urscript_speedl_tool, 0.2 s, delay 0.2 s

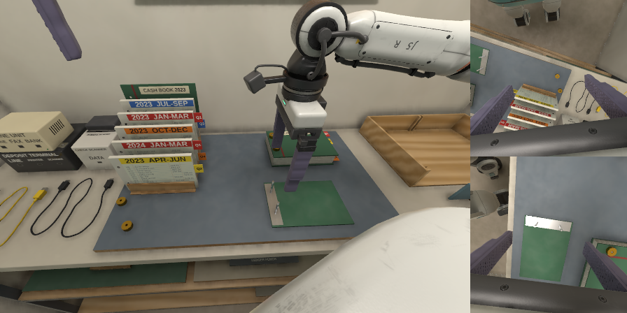R 112 305 302, 0 100 0, -5 0 100, 128. L -202 36 145, 0 100 0, -87 0 -50, 128. Base. Head -30 43. Camera 493, 0 69 73, 100 0 0

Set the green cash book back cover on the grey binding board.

speedl(in_tool([0.000, 0.000, 0.076, 0.00, 0.00, -0.02]), a=5) # right
rq_move(20) # right
speedl(in_tool([0.000, 0.000, 0.000, 0.00, 0.00, 0.00]), a=5) # left
rq_move(0) # left
set_base([0.000, 0.000, 0.00])
set_head([0.00, 0.00])
